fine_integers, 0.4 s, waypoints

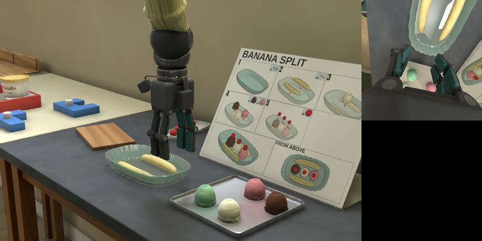R 631 -144 97, 0 0 -100, 99 13 0, 60. Base. Camera 60 -1048 467, 53 80 -28, 84 -55 -1
63094,-14375,9732,-20663,-23620,25,6000,0,0,0

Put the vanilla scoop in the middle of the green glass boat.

63431,-29900,9446,-20690,-23639,109,6001,16,0,-1
